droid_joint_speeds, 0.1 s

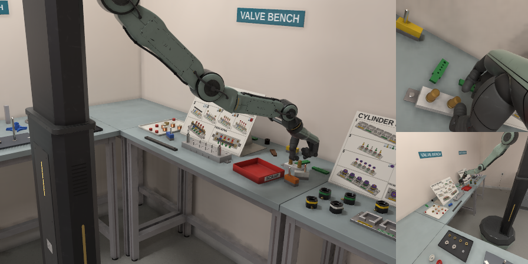R joints 17 40 38 6 -41 -9, 793 -185 48, 0 0 -100, 98 -19 0, 12, tips 22 34 129, 23 79 131, 8 52 90, -13 49 80. Torso joints 759. Base. Camera -507 -1139 666, 59 74 -31, 79 -61 3

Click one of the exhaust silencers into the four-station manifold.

[-0.01, 0.12, -0.37, 0.02, 0.25, -0.03, 0.90, 0.000, 0.000, 0.000, 0.000, 0.000, 0.000, 0.000, 0.000, 0.000, 0.000, 0.000, 0.000, 0.000, 0.000, 0.000, 0.00]
